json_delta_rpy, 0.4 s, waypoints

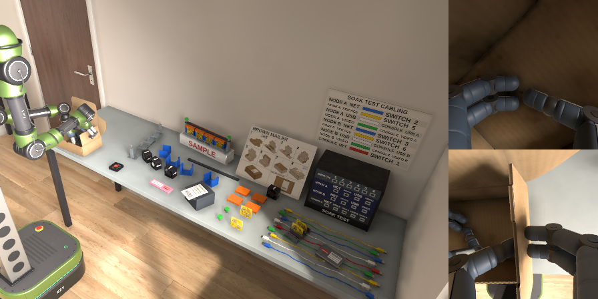R 475 -110 108, 32 6 -94, 10 -99 -3, 0, tips 0 -7 129, 12 10 130, -12 10 129. L 476 26 0, 26 -5 -96, -66 -74 -13, 4, tips 0 8 124, 12 -13 130, -12 -12 126. Base. Camera -584 -1607 1143, 74 41 -54, 52 -85 7

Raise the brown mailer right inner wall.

{"right": {"position": {"x": -1.8, "y": 20.4, "z": -2.5}, "rotation": {"roll": -1.8, "pitch": -1.1, "yaw": -1.1}, "grip": 0.05, "thumb": {"thumb_x": 0.0, "thumb_y": -4.3, "thumb_z": -0.2}, "index": {"index_x": 0.0, "index_y": 4.0, "index_z": -0.3}, "middle": {"middle_x": 0.0, "middle_y": 2.9, "middle_z": 0.0}}, "left": {"position": {"x": -2.7, "y": 1.2, "z": -9.6}, "rotation": {"roll": -0.1, "pitch": 0.2, "yaw": 0.1}, "grip": 0.08, "thumb": {"thumb_x": 0.0, "thumb_y": 6.0, "thumb_z": 5.0}, "index": {"index_x": 0.0, "index_y": 1.0, "index_z": 0.0}, "middle": {"middle_x": 0.0, "middle_y": -1.3, "middle_z": 4.1}}, "base": {"forward": 0.0, "left": 0.1, "turn_left": 0.0}}
